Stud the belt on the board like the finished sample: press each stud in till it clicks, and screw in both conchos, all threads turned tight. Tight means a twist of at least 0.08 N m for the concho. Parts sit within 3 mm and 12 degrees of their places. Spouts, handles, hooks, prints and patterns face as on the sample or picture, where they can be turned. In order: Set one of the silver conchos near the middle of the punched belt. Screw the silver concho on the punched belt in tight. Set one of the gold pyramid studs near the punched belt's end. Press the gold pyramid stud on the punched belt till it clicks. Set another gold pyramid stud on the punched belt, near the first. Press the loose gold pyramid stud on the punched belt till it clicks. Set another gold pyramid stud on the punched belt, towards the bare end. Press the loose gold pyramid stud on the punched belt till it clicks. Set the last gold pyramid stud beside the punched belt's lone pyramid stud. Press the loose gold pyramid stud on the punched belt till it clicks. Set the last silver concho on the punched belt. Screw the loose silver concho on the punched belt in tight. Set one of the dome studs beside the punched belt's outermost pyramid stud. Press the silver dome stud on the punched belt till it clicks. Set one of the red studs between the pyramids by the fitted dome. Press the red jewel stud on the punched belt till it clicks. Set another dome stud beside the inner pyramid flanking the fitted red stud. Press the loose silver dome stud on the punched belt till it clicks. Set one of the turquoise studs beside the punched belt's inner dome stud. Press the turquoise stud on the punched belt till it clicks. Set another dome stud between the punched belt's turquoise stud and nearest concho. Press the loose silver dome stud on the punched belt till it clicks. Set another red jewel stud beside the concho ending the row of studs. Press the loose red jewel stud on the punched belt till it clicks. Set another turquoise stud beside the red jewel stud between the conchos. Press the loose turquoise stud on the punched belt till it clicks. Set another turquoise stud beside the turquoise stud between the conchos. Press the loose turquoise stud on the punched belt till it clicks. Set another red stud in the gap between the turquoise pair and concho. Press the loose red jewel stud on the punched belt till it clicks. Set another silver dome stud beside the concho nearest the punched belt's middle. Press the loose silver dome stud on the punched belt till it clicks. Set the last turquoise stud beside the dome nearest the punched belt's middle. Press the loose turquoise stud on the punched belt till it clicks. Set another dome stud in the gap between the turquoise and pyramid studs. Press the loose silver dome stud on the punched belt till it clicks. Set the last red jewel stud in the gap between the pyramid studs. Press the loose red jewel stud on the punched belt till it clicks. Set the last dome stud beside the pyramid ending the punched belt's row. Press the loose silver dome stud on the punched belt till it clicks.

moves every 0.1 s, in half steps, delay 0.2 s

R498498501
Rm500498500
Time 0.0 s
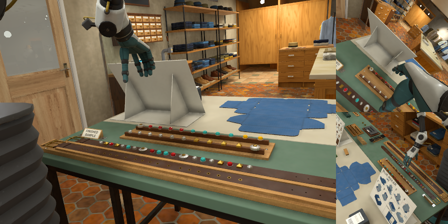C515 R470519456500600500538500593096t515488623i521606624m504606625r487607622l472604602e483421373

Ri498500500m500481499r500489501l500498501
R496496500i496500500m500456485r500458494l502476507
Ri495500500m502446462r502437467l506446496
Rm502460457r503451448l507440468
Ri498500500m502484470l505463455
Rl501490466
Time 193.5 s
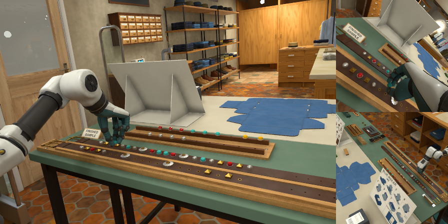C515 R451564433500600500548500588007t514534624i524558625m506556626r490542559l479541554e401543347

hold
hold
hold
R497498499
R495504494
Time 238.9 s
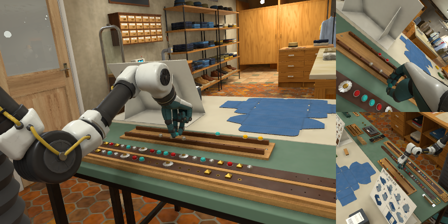C515 R497564436502600502550497587008t515534624i524556625m506557625r490542558l478541553e436542357

R445506418496496502500
R453510429
R464510448
R474508464499498503500
R485504483
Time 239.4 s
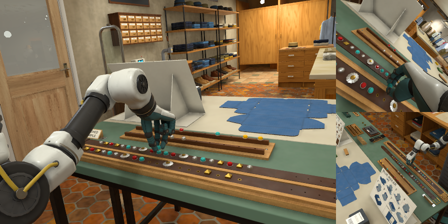C515 R484566415501600500548499588007t515534624i524556625m506557625r490542558l478541553e432544330

hold
hold
hold
hold
hold
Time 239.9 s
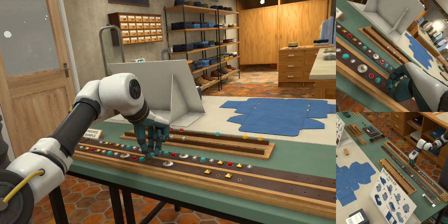C515 R480567410500600500547500588007t515534624i524556625m506557625r490542558l478541553e431543323

hold
R501498502
hold
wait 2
R486506509
R476512514
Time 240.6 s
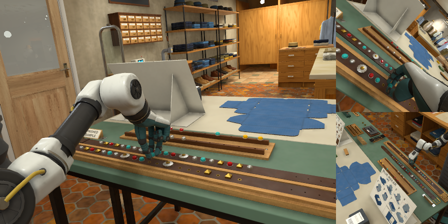C515 R481567410500600500547500588007t515534624i524556625m506557625r490542558l478541553e432543323

R477516513
R490512507
R499510503
R500508500
hold
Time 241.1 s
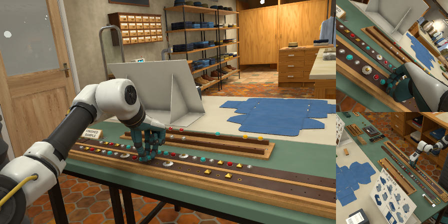C515 R477570412500600500547500588007t515534624i524556625m506557625r490542558l478541553e426546327

hold
hold
hold
hold
R498496501t500503500i500499500m500499500
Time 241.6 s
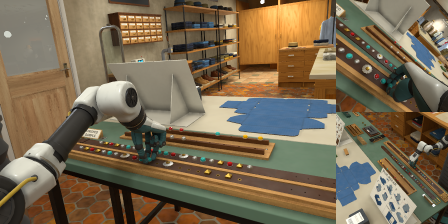C515 R478571412500600500547500588007t515534624i524555625m506557625r490542558l478541553e425546327

Rt501500500i500501500m500499500
R498494501t500498500i500502500m500502500
R498492501t500497500i500504500m500504500
R499486503i500503500
R498480501t500505500i500496500m500495500r500498508l501498507
R498482501i500496500m500495500
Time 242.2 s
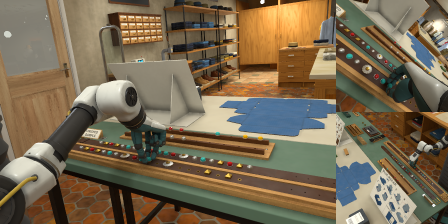C515 R478571412500600500547500588012t515532624i524558625m506560625r490542558l478541553e425546326

R497488499i500495500m500495500
Rt500504500i500495500m500495500
R498498501t499504500m500495500
R499502503
R499506503t500504500
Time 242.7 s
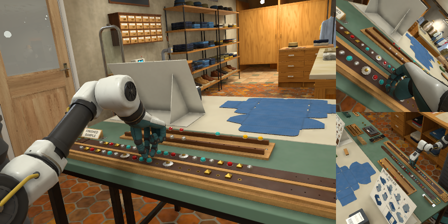C515 R477568412500600500547500588002t516537624i524553625m506555626r490540566l479539560e427545326

R498510501t500502500
R497514499t501507498i499496499m500496498r500500499l500501499
R496522497t502514494i498492497m500493497r500500497l501500497
R496530495t502515494l501500497
R495536494r500500497l501500497
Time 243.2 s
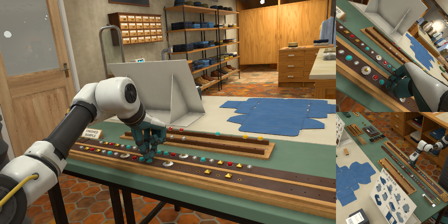C515 R478569412500600501547499588000t515541624i524551625m506550624r490540566l479539560e426545326

R496538497t500508497i498496498m500499500r500500497l500500497
R497538499t500507498i498496499m500500501
Rr500501498l500501498
Rt500509497i498495498m500499501
Rt500511496i498494497r500501499l500501499
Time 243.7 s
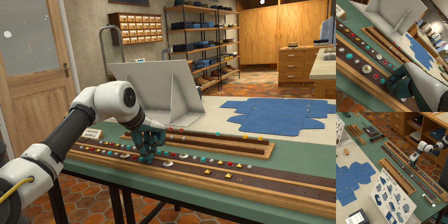C515 R478570412502600502547498588000t516542623i524550625m506546622r490540561l479539555e425545326

hold
R496520497t500510497i498495498
R496492497t500504498i499500499m500505502r500500502l500500502
R500474509t499490501i500511501m501516503r500500504
R507466532500502500500t499487501i502515501m501517502l500499505
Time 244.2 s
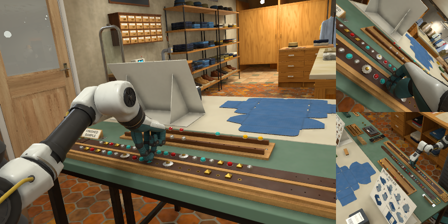C515 R478570412501600501547498588000t516542623i524550625m506546622r490541559l478540554e426545326

R512468558i500512500m500513501
R519480582501502497500r500500502l501499503
R526488596r500500502
R530494601502502499500
R531496598r500499501
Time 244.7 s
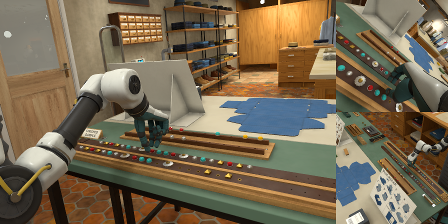C515 R480565421500600501548499588019t515530624i524564625m506564625r490541564l478539559e426547340

R531496598502504499500r500499501
R529496599
R527496598
R527498598501502497500
R529502597503502496500
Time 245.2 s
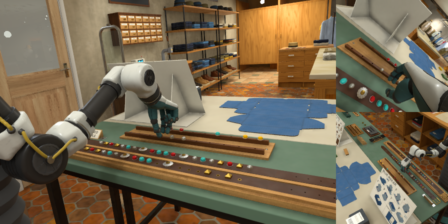C515 R488565446500600501550499587020t515529624i523565625m506565625r490540566l479539559e427543368

R528508591503504496500
R524512577
R514510553
R507504523
R500498504
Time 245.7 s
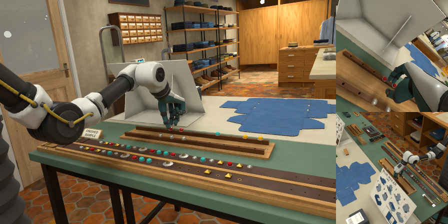C515 R495566469501600502551498586020t515529624i523565625m506565625r490540566l479539559e431531388

hold
hold
R497498499
hold
hold
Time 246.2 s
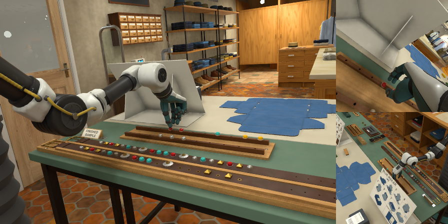C515 R496567472502600502552497586020t515529624i523565625m506565625r490540566l479539559e432529390

R496498497
hold
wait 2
R487502506502500499500
R479508512
R479514512
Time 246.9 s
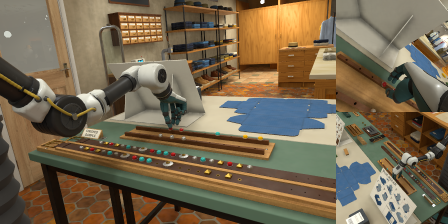C515 R496568472502600502552497586020t515529624i523565625m506565625r490540566l479539559e432529390

R491512504
R496510500
R499506498t500505500i500496500m500496500
R497502499
R497500499t500505500i500496500m500496500
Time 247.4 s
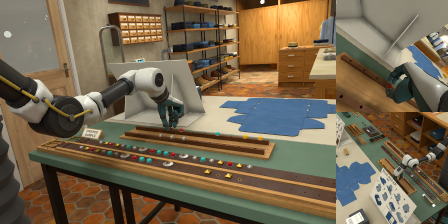C515 R494571474502600503552496586020t515529624i523565625m506565625r490540566l479539559e430530391

Rt500504500i500496500m500496500
Rt500499500i500496500m500496500
Rt500499500i500495500m500496500
Ri500495500m500501500
R497498499t500502500i500498500m501500500
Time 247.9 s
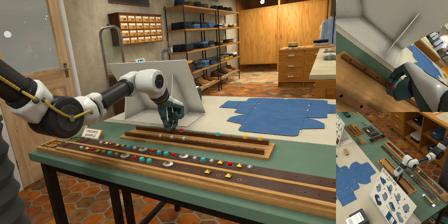C515 R494572474502600503552496586010t515534625i524559625m506559625r490540566l479539559e430530391

R497496499t501507498i500499499m500498499r500500499
R497488499m500497499r500500497l500500498
R497478499i499498499l500500497
R496470497t500505499i499497499m500496499r500500497
R496468491i499496499l500501498
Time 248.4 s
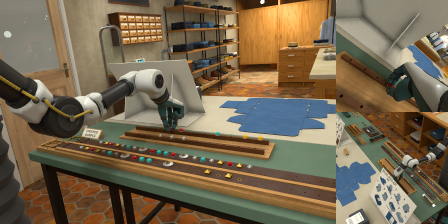C515 R494571474502600503552496586008t515534624i524557625m506558625r490540565l479539559e430530391

R493472468r500501498l500501498
R492478442498498501500t500507498
R487486413r500501498l500501498
R487490393498498501500
R484496383498498501500t501508498r499501498
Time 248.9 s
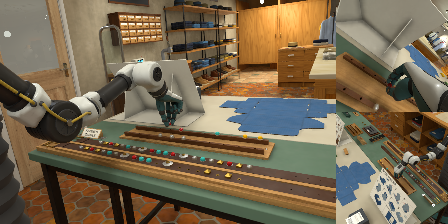C515 R493565468502600503551496586008t515534625i524556625m507558625r491541561l479540555e429533387

R484496382m499496498l500500499
R484498383498498501500r500501498
R484498382l500500499
R485498381497498504500
R484500383
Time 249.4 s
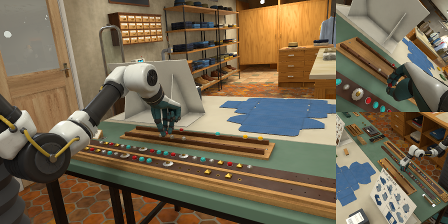C515 R490564440502600502550497587007t515535624i524556625m506557625r490542558l478541553e429544362

R487504393498496501500
R486508409498496501500
R489508430
R491508453499498503500
R496504478
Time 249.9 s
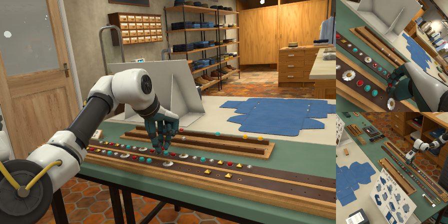C515 R487566413501600501548499588007t515535624i524556625m506557625r490542558l478541553e436542326

hold
hold
hold
hold
hold
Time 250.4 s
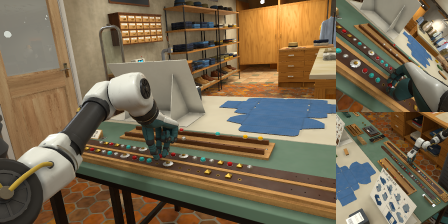C515 R486567407500600501547500588007t515535624i524556625m506557625r490542558l478541553e439537316

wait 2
R488506508
R480514514
R481518511
R492514506499500498500t500507498i499496499
R498510501
